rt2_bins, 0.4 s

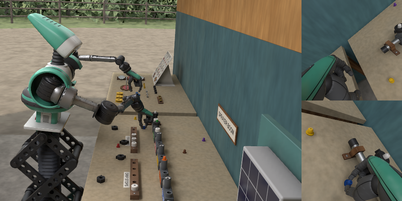R 504 199 867, 0 0 -100, 79 62 0, 5, tips 15 33 124, 16 61 126, 7 43 74, -10 41 66, -22 40 59. L 448 447 1029, 1 0 -100, -100 1 -1, 23, tips 15 -20 124, 15 -73 125, 7 -43 74, -10 -40 66, -21 -39 60. Base. Camera 408 -1854 1632, 6 96 -28, 100 -5 4

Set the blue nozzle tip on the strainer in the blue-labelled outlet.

0 128 127 127 128 128 128 254 128 131 127 128 124 127 128 128 128 128 128 128 128 128 128 128 128 128 128 128 128 194 128 128 128 128 128 128 128 128 128 128 128 128 128 128 128 128 128 128
